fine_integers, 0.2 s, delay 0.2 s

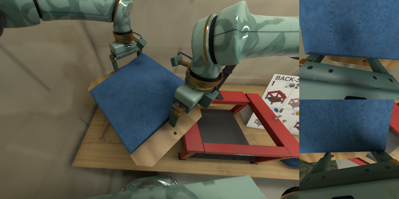R 336 -139 288, -1 0 -100, 59 -81 0, 109. L 596 41 287, 4 0 -100, -56 83 -2, 109. Base. Camera 177 -8 564, 62 -7 -78, -11 -99 0
33612,-13862,28844,29853,9747,-118,10921,59595,4107,28698,-9125,29648,-156,10919,0,0,0

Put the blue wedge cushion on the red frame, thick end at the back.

34037,-15056,29557,29440,10620,-24,10996,57485,2925,29093,-10631,29502,-56,11000,0,-4,0
